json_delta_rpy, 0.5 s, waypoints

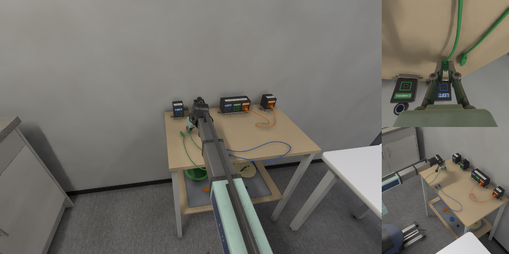R 889 27 36, 46 17 -87, -34 94 0, 11. Base. Camera 41 156 709, 78 -13 -61, -16 -99 0

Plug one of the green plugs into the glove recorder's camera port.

{"arm": {"position": {"x": 18.7, "y": -86.0, "z": 50.2}, "rotation": {"roll": -16.8, "pitch": -0.6, "yaw": -6.9}, "grip": 0.00}}
